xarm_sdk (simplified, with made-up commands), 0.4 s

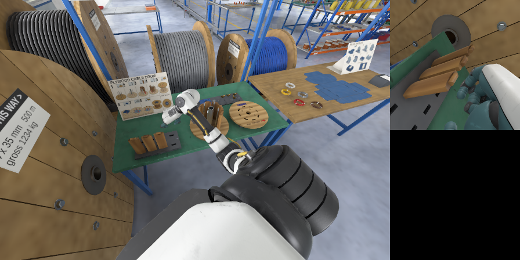R 504 -267 987, 31 -7 -95, 25 97 1, 21, tips 17 22 107, 17 72 108, 6 43 74, -10 40 66, -21 39 60. Base. Head -41 51. Camera 49 -55 1546, 47 -41 -78, -66 -76 0
arm.set_servo_cartesian([503.8, -267.5, 987.3, 179.5, 18.9, 165.1])
arm.set_gripper_position(185)
arm.move_thumb(16.9, 21.7, 106.7)
arm.move_index(16.8, 72.0, 107.9)
arm.move_middle(6.4, 43.2, 73.9)
arm.move_ring(-9.9, 39.9, 65.9)
arm.move_little(-21.4, 38.8, 59.5)
base.move(0.0, 0.0, 0.0)
head.move(-40.9, 51.0)

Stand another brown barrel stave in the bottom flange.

arm.set_servo_cartesian([533.1, -200.6, 972.6, 179.9, 19.8, 156.7])
arm.set_gripper_position(186)
arm.move_thumb(17.0, 20.7, 106.7)
arm.move_index(16.8, 72.1, 108.1)
arm.move_middle(6.4, 43.7, 73.7)
arm.move_ring(-10.0, 39.8, 65.9)
arm.move_little(-21.1, 38.9, 59.1)
base.move(-0.1, 0.2, 0.0)
